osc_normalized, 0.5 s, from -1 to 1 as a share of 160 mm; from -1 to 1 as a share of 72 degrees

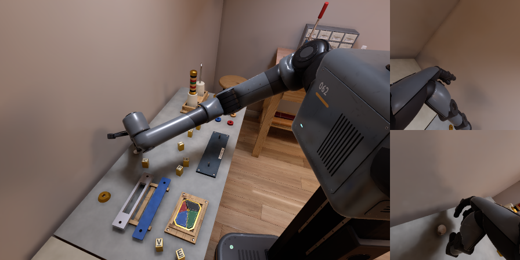R 645 -274 908, -1 -2 -100, 28 -96 1, 23, tips 17 19 108, 26 73 109, 6 44 74, -13 40 66. L 518 308 1289, 45 -88 -16, -86 -47 19, 96, tips 17 13 122, 29 -106 123, 6 -107 125, -18 -107 121. Base. Camera 405 326 1519, 0 -76 -65, -100 -4 5

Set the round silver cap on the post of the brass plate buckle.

[0.045, 0.040, -0.167, 0.000, 0.000, 0.000, 0.53, 0.000, 0.000, 0.000, 0.000, 0.000, 0.000, 0.000, 0.000, 0.000, 0.000, 0.000, 0.000, 0.000, 0.000, 0.000, 0.000, 0.000, 0.000, -1.00, 0.000, 0.000, 0.000, 0.000, 0.000, 0.000, 0.000, 0.000, 0.000, 0.000, 0.000, 0.000, 0.000, 0.000, 0.000]
